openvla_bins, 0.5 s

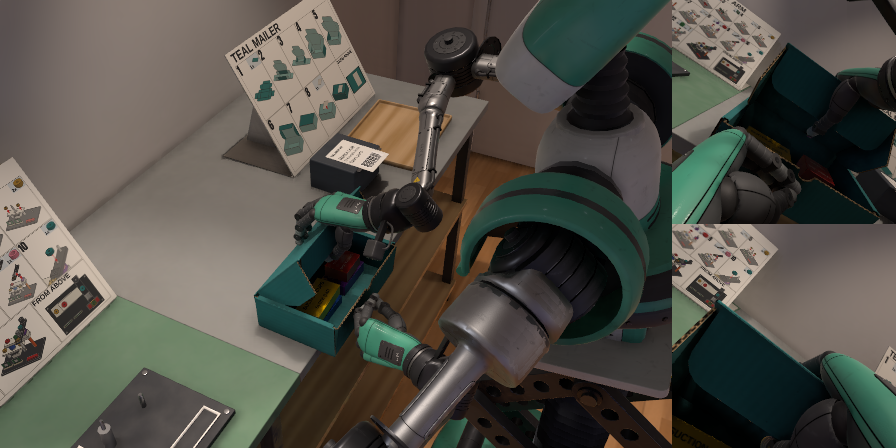R -34 38 1171, -35 58 73, -82 -57 6, 40, tips 16 20 125, 21 75 126, 4 75 126, -12 78 121, -27 86 110. L 69 135 1152, -4 -44 90, 99 11 10, 0, tips 16 -45 123, 23 -50 125, 6 -47 123, -10 -40 60, -21 -39 55. Base. Camera 1635, -1 -77 -64

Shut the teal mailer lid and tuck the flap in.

127 119 122 110 153 100 131 128 121 128 128 135 128 128 134 128 128 133 128 128 132 127 108 122 135 128 128 128 0 127 130 130 128 127 129 128 127 129 128 127 126 128 127 126 128 128 128
